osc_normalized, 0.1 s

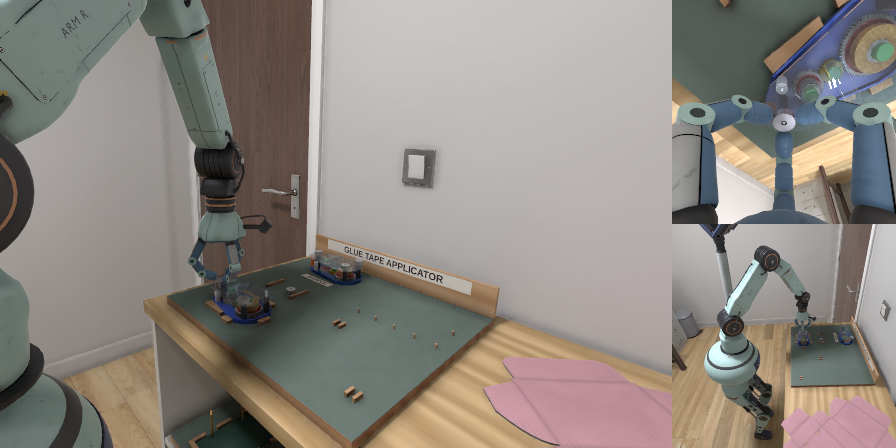R 379 240 60, -1 -1 -100, -92 -40 1, 24, tips 0 -20 133, 17 10 133, -18 10 133. Base. Camera 15 -418 357, 72 66 -23, 68 -73 4

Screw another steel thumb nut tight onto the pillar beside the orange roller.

[0.000, 0.000, 0.000, 0.000, 0.000, -0.047, 0.78, 0.000, 0.016, 0.000, -0.013, -0.007, 0.000, 0.013, -0.007, 0.000, 0.000, 0.000, 0.000]
